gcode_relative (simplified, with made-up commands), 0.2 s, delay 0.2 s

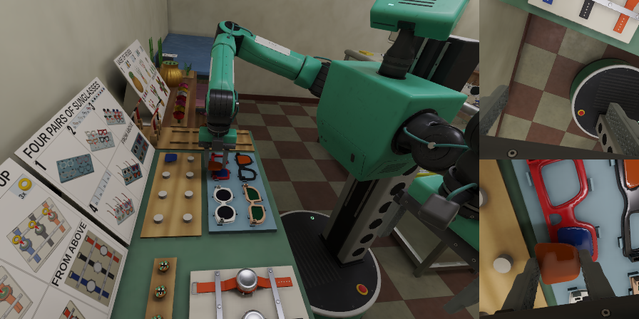R 536 -75 45, 1 -1 -100, -97 24 -1, 45. L 367 447 223, 0 0 -100, 0 -100 0, 110. Base. Camera 710 563 524, -31 -77 -57, -95 30 11

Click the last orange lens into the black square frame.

T1 G91 G1 X-35.5 Y6.1 Z-4.8 A0.4 B0.1 C0.5 S36.9
